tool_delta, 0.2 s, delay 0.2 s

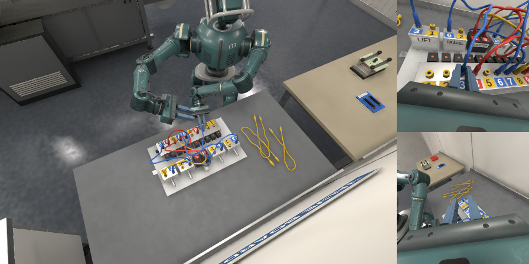R -20 688 474, 91 41 0, 0 -1 -100, 23. L 40 1007 611, 19 44 -88, -98 -1 -22, 11. Base. Camera 1955, 1 87 50, 100 -1 0

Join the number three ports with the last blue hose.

R498504500500500500500 L502500499499496501489 B500500500
